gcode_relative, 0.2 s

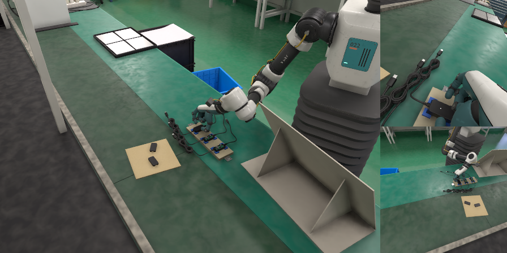R 348 -470 24, 32 -17 -93, -38 -93 4, 20, tips 17 22 106, 17 72 108, 7 43 70, -10 42 61, -22 40 55. Base. Camera 1199 62 810, -65 -44 -61, -56 83 -1

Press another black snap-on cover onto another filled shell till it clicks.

G91 G1 X9.8 Y-4.7 Z12.2 A-0.2 B1.5 C2.7 S19.7
M100 (index) -0.3 -1.0 0.5
M100 (middle) 0.0 0.1 1.5
M100 (ring) 0.2 -0.7 3.3
M100 (little) 0.3 -1.9 1.6
